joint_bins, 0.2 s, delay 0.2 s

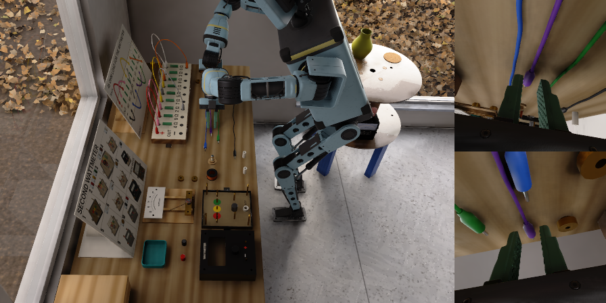R joints 127 18 -128 98 -96 92 -12, 487 -225 26, 2 -62 -78, 100 3 0, 24. L joints 122 13 -120 95 -95 99 -6, 470 174 25, -1 63 -78, -100 -3 -1, 19. Torso joints 371. Base. Camera 458 1596 1420, -3 -67 -74, -100 0 4

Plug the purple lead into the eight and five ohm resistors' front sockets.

127 128 128 128 128 128 128 56 127 128 128 127 127 127 127 44 128 128 128 128
